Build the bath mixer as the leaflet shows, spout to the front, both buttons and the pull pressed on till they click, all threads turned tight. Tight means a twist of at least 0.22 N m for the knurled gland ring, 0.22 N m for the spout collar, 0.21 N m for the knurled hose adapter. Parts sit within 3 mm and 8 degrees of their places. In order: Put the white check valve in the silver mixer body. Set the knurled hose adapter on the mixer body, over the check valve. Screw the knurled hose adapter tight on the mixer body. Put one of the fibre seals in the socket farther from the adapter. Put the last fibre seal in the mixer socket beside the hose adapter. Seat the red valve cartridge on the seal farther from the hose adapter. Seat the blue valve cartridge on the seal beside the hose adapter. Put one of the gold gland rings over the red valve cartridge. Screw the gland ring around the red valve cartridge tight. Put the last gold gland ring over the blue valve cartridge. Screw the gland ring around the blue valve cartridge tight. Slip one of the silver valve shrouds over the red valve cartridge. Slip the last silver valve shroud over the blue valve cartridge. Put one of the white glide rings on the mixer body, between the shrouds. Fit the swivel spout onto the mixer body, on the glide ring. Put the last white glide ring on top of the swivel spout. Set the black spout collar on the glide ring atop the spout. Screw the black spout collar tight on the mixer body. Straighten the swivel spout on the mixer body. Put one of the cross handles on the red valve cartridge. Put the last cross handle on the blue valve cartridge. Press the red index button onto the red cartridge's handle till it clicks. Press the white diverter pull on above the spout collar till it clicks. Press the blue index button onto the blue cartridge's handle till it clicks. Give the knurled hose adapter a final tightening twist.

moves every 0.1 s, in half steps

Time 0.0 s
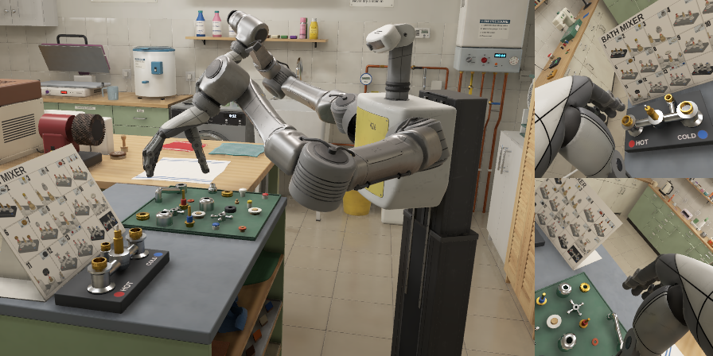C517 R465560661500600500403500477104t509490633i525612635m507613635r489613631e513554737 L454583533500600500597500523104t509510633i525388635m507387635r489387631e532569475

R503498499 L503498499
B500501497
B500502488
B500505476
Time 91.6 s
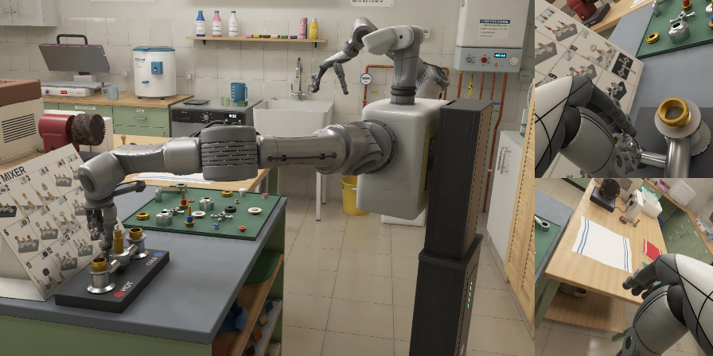C517 R558561730500600499414500551104t509490633i525612635m507613635r489613631e653553736 L406634546502600504548503412020t515471634i526438635m507431636r489454560e489561479

Lt500501500i501500500m500499500
Li500500499
L499498497t500500499i500500499
Li499499500m500499500
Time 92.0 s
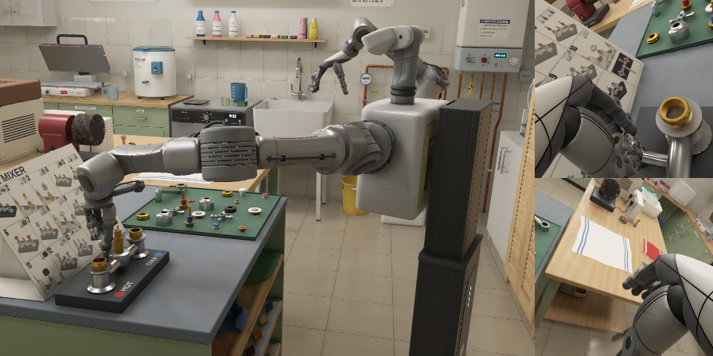C517 R558561730500600499414500551104t509490633i525612635m507613635r489613631e653553736 L406634546502600504547503412025t515474634i527435635m507429636r489454560e489561479

Lt500503500i499496500m500496500
Lt499505500i499488500m500492499r500502505
Lt499505500i500486499m500494499r500503507
Lt500501500i499491500m500497500r500503507
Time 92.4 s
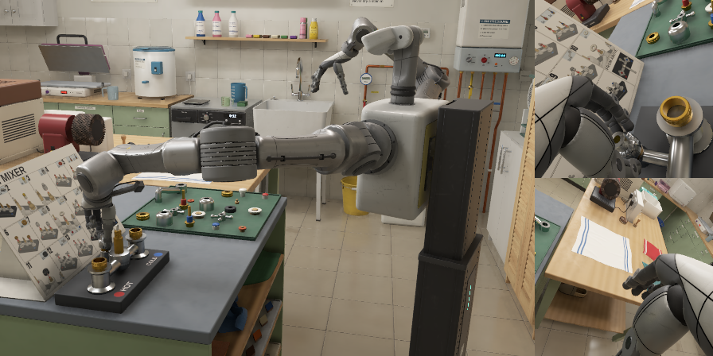C517 R558561730500600499414500551104t509490633i525612635m507613635r489613631e653553736 L406634545502600504547503412038t514478634i526424635m507422635r489456565e488561479

Lt500498500i500498500r500501506
Lm499501500
Li500502501
hold
hold
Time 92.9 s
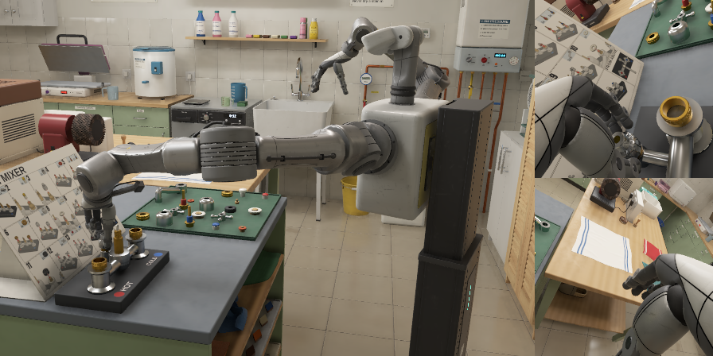C517 R558561730500600499414500551104t509490633i525612635m507613635r489613631e653553736 L406634545502600504547503412037t514476634i526423636m506423635r489457571e488561479

L502470501r500500501
L506442506499502502500
L518432528499510502500
L533442553499520502500t500499500i500502499m500501500
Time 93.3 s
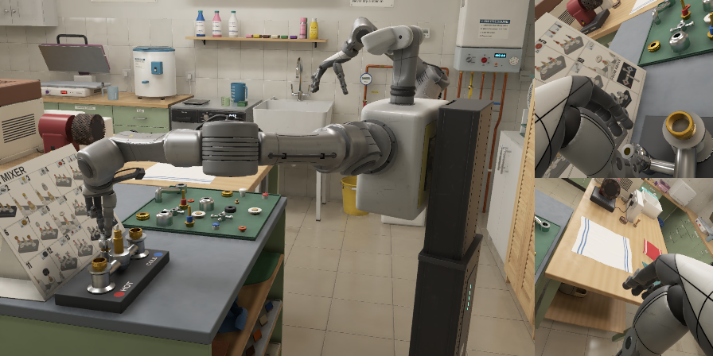C517 R558561730500600499414500551104t509490633i525612635m507613635r489613631e653553736 L407624548501600504544503410037t514476634i526423636m506423635r489457571e490558479

L546472575497526501500e482496517
L554500589497532501500t501490499i500506499m500504499r500499498
L559514592497534501500t500498500i500500501m500501500r500499500
L561516588497534501500t500495499i500502500m500503499r500500499
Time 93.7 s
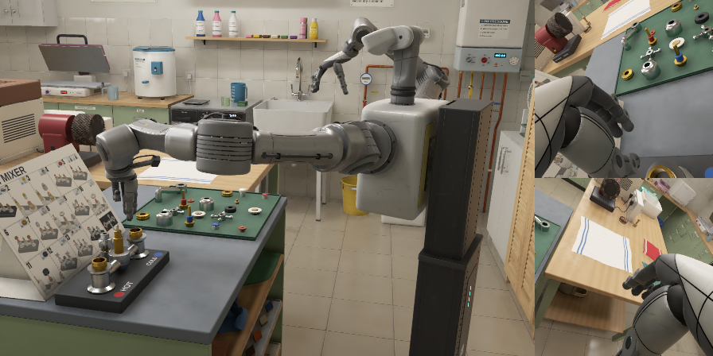C517 R558561730500600499414501551104t509490633i525612635m507613635r489613631e653553736 L418622566501600501523501403028t515471633i526427635m506426635r489456570e486559483

L566516584499534502500t499503501i500498501m500499501r500500501
L572516581500534500500i500498500
L577518577500534500500i500498500e472518530
L580518572500536500500
